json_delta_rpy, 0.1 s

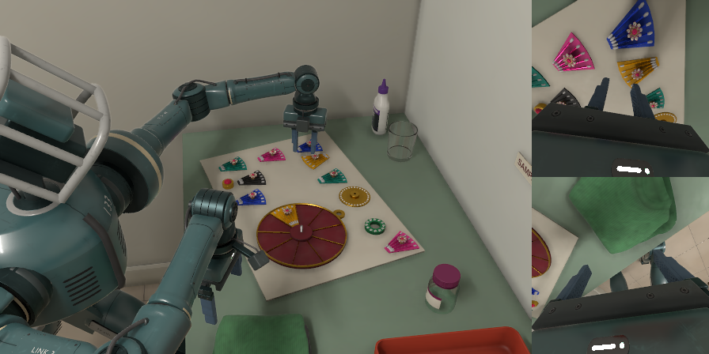R 349 45 153, 0 0 -100, 0 -100 0, 110. L 325 664 58, 0 -5 -100, 100 10 0, 39. Base. Camera 672 -567 963, -28 73 -62, 94 33 -3

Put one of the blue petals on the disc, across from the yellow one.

{"left": {"position": {"x": -2.0, "y": 19.9, "z": -1.3}, "rotation": {"roll": 0.2, "pitch": 0.0, "yaw": 0.0}}}
